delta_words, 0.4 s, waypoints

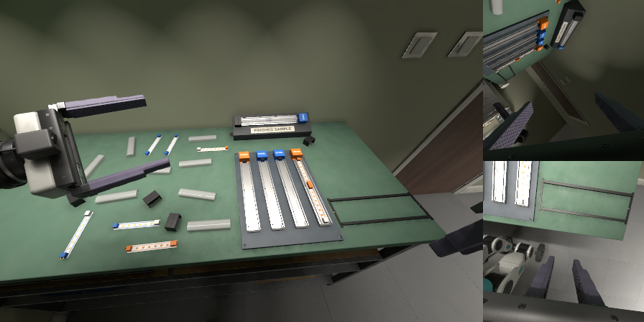R 400 347 108, 0 100 0, 100 0 8, 38. L -175 196 269, 85 8 53, -43 -49 76, 128. Base. Head 0 46. Camera 499, 0 72 70, 100 0 0

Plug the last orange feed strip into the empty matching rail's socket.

L left 70 down 59 away 75 tipnear 38 ccw 30 tipright 25 B500500500
